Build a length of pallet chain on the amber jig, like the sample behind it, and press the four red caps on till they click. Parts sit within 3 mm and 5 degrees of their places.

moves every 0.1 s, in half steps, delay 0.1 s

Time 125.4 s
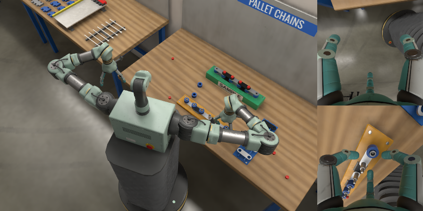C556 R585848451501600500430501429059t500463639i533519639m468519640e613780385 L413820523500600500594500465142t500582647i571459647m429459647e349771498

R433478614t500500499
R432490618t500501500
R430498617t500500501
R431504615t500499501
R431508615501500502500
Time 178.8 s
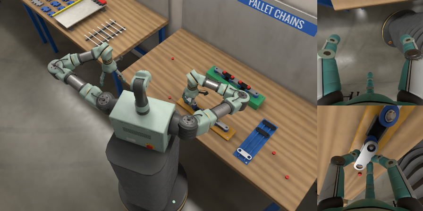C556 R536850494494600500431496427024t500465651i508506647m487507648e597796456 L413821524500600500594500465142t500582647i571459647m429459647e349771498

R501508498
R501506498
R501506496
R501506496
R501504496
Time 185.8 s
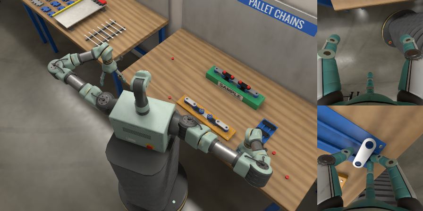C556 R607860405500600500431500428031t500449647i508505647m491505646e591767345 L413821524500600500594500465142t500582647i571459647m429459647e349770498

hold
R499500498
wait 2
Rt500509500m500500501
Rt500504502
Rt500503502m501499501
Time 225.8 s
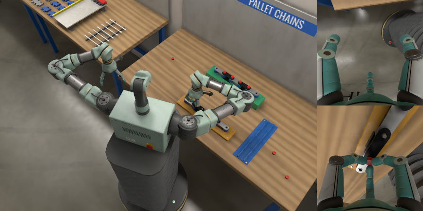C556 R543848491499600500430500429013t500483632i510506631m487507632e601791451 L413821524500600500594500465142t500582647i571459647m429459647e349771498

R501510496
R501514498
R501516498i484490487
R501516498
R501516498
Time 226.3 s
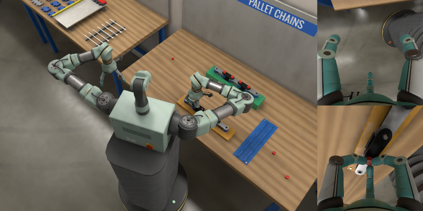C556 R543850491499600501430500429013t500483632i510506631m487507632e601793450 L413821524500600500594500465142t500582647i571459647m429459647e349771498

R501516498
hold
R501508498t500514491i482490484
R501502498
R501498498
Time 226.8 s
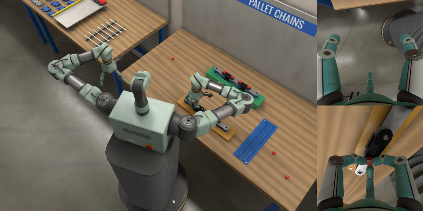C556 R543851491499600501430501429013t500483631i511506631m487507631e601793450 L413821523500600500594500465142t500582647i571459647m429459647e349771498

R501494498
hold
hold
Rt500511493i486492488m514492489
R499498498t500504498i495497497m505497497
Rt500499500i501500500m499500500
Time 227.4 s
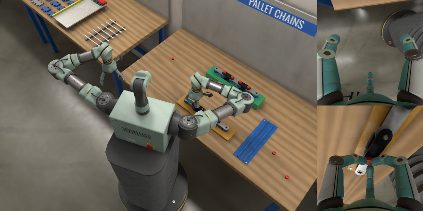C556 R543850491499600501430500429013t500483632i510506632m487507631e601793450 L413821524500600500594500465142t500582647i571459647m429459647e349771498

R501500498t500497500i502501500m498501500
R501500498t500496500i503502500m497502500
R501498498t500495500i504503500m496503500
R501486496t500489501i515509501m489506501
R507474490t500489501i519511500m489507501
R528464475i519510500m490505501
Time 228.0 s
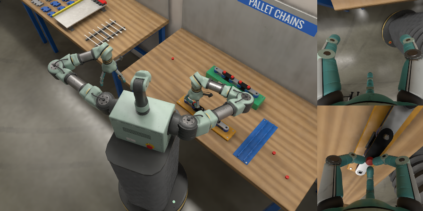C556 R543850491499600501430500429023t500477632i514509632m483510631e601793451 L413821524500600500594500465142t500582647i571459647m429459647e349771498

R554466458i507504501m495503501
R583474439i500500501
R599482425i497498501
R610490417
R610494417
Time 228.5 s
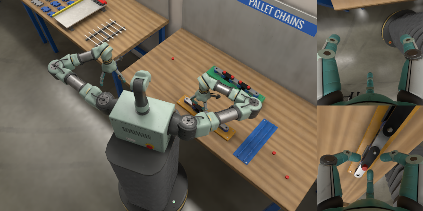C556 R553845484499600501430500429048t500469633i529517633m474515633e609788436 L413821524500600500594500465142t500582647i571459647m429459647e349771498

R610498417
R607500419
R609502419
R609502419
R610504417
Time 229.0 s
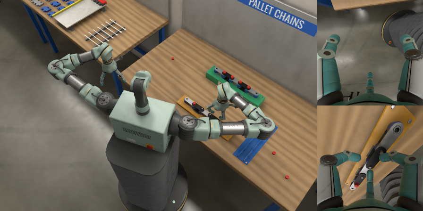C556 R579844465499600501430500429046t500469633i527516633m474515633e615783403 L413821524500600500594500465142t500582647i571459647m429459647e349771498

R608506417
R608508417
R607508419
R609510419
R607510419
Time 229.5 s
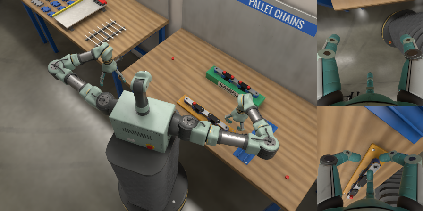C556 R604846447499600501430500429046t500469633i527516633m474515633e610778377 L413821524500600500594500465142t500582647i571459647m429459647e349771498

R607512419499500498500
R607514419
R607516419
R607518419
R607520421
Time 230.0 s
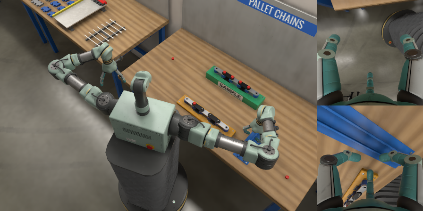C556 R628849430499600500430500429046t500469633i527516633m474515633e606774365 L413821524500600500594500465142t500582647i571459647m429459647e349771498

R604524422
R596528428
R584532435
R559530455
R534524470
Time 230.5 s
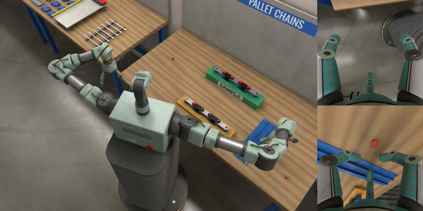C556 R650855414499600500430500429046t500469633i527516633m474515633e605774365 L414821524500600500594500465142t500582647i571459647m429459647e349771498

R514514489
R504504495
hold
hold
hold
hold
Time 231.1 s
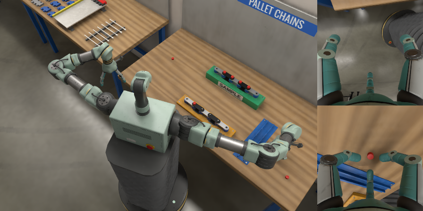C556 R655859410500600500430500429046t500469633i527516633m474515633e606775366 L414821524500600500594500465142t500582647i571459647m429459647e349771498

R496496501
hold
R496496501
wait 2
R496504499t500504500i495497500m505497500
R496514499501498498500
R497528497
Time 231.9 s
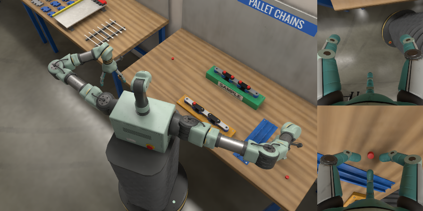C556 R655859411500600500430500429045t500469633i527515633m474515633e606775366 L414821524500600500594500465142t500582647i571459647m429459647e349771498

R497534497t500506500i495497500m505497500
R499534498i495497500m505497500
R498526499t500505500
R498514499t500504500i495497500m505497500
Ri495497500m505497500
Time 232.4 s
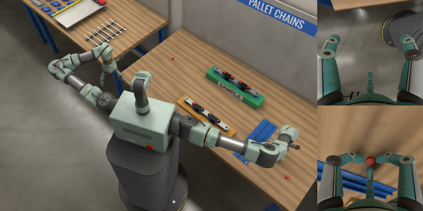C556 R655866410500600500430500428028t500477633i519511633m482510633e607776368 L414821524500600500594500465142t500582647i571459647m429459647e349771498

Rt500504500i495497500m505497500
Rt500504500i495497500m505497500
Rt500504500i495497500m505497500
Rt500500499i498499500m502499500
Rt500505496i492496494m508496494
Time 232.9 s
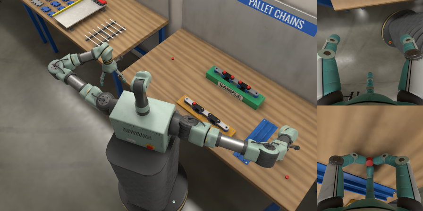C556 R654867410500600500430501428016t500482633i513508633m487507633e607776369 L414821524500600500594500465142t500582647i571459647m429459647e349771498

R498496499t500511492i485491487m515491487
R498486499t500516489i480488481m520489481
R493476502t500515490i481489483m519489483
R473464515
R447460532e492494479
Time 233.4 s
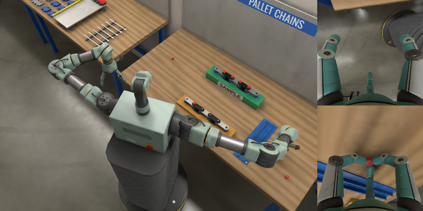C556 R654866411501600500430501428013t500483632i512507632m489507632e607776368 L414821524500600500594500465142t500582647i571459647m429459647e349771498

R423458550
R407460560
R397464566
R395468567
R393470567
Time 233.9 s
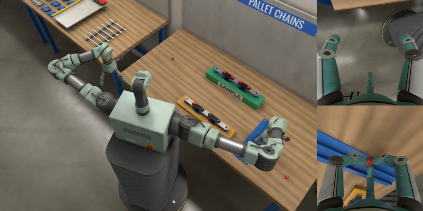C556 R639858421501600500430501428013t500483632i512507632m489507632e605774364 L413821524500600500594500465142t500582647i571459647m429459647e349771498

R395472567499500502500
R392472569
R394474569
R392476569
R392478569
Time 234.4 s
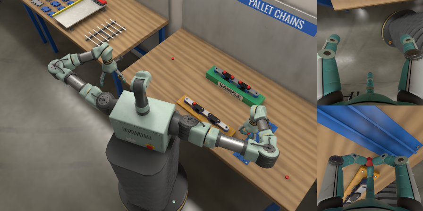C556 R616852436501600500430501428013t500483632i512507632m489507632e607774368 L413821524500600500594500465142t500582647i571459647m429459647e349771498

R392478569
R394480569
R394482569e527524600
R394484569e523522613
R392484569e518520624
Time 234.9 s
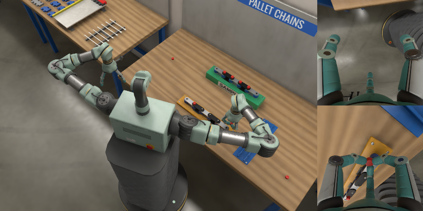C556 R592848451501600500430500428013t500483632i512507632m489507632e612780384 L413821524500600500594500465142t500582647i571459647m429459647e349771498

R395488567t500514491i481489482m518488483e509524634
R400492563
R413498554
R437506538
R460510522
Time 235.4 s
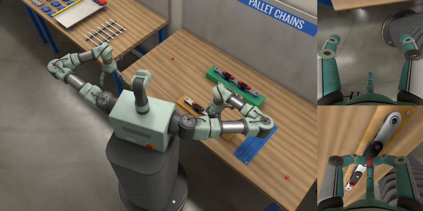C556 R572846464501600500430500428013t500483632i512507632m489507632e614785411 L413820524500600500594500465142t500582647i571459647m429459647e349770498

R483508509
R493504502
hold
hold
hold
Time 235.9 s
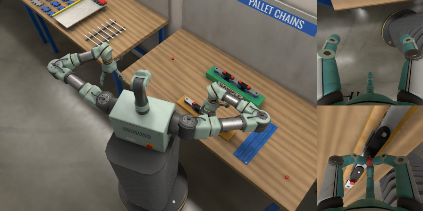C556 R565847469500600500430500428013t500483632i512507632m489507632e613787418 L413821524500600500594500465142t500582647i571459647m429459647e349770498

hold
hold
R503498497
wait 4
Rm517487483
hold
